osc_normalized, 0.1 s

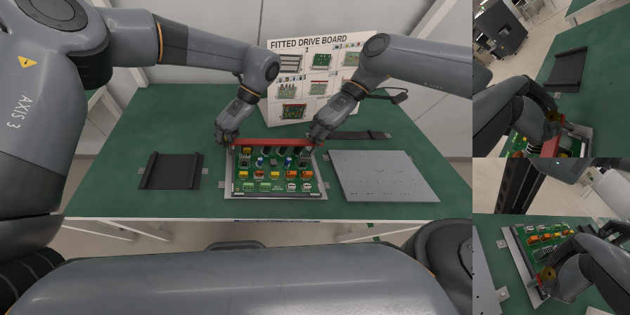R 446 -295 83, 0 0 -100, -50 87 -1, 18, tips 15 29 123, 25 66 125, 6 62 123, -13 40 60. L 463 4 84, 1 0 -100, 64 -77 1, 19, tips 18 -30 123, 25 -65 124, 6 -65 124, -13 -40 61. Base. Head -3 56. Camera 122 -4 474, 55 -3 -83, -5 -100 0

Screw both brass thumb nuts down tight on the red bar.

[0.002, 0.001, 0.000, 0.005, 0.005, -0.313, 0.94, -0.006, -0.026, 0.016, 0.003, 0.019, 0.010, 0.000, 0.015, 0.010, 0.000, 0.000, 0.000, 0.001, 0.002, 0.000, 0.004, 0.002, -0.285, 0.93, 0.000, 0.021, 0.012, 0.000, -0.008, 0.003, 0.000, -0.011, 0.008, 0.000, 0.000, 0.000, 0.000, 0.000, 0.000, 0.000, 0.000]
